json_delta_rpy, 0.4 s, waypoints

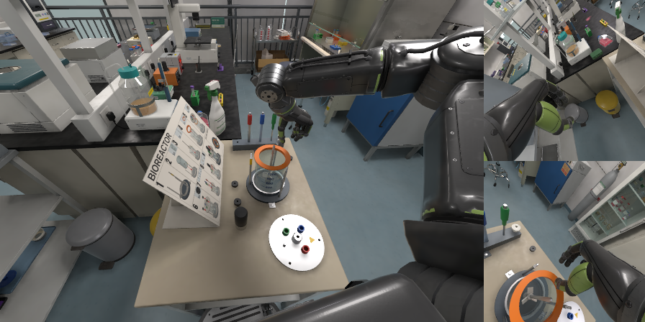R 496 -286 222, -3 1 -100, 17 -98 -2, 32, tips 14 23 124, 24 70 126, 6 70 126, -10 40 66, -21 39 60. L 423 387 425, 0 1 -100, -100 0 0, 32, tips 15 -23 124, 21 -71 125, 4 -70 125, -12 -71 121, -27 -72 109. Base. Head -15 46. Camera 100 -19 582, 67 -18 -72, -26 -97 0

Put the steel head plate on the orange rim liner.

{"right": {"position": {"x": -2.3, "y": 0.7, "z": 26.2}, "rotation": {"roll": -0.1, "pitch": 0.2, "yaw": 5.2}, "thumb": {"thumb_x": 0.1, "thumb_y": -0.1, "thumb_z": 0.0}, "index": {"index_x": 0.0, "index_y": 0.1, "index_z": 0.0}, "middle": {"middle_x": 0.0, "middle_y": 0.1, "middle_z": 0.0}, "ring": {"ring_x": 0.0, "ring_y": 0.1, "ring_z": 0.1}, "little": {"little_x": 0.4, "little_y": 0.4, "little_z": -0.4}}, "left": {"position": {"x": 0.9, "y": -0.4, "z": -0.3}, "thumb": {"thumb_x": 0.6, "thumb_y": -0.4, "thumb_z": -0.1}, "little": {"little_x": -0.1, "little_y": -0.1, "little_z": 0.0}}, "base": {"forward": -0.1, "left": -0.2, "turn_left": 0.0}, "head": {"pan": 0.2, "tilt": 0.0}}
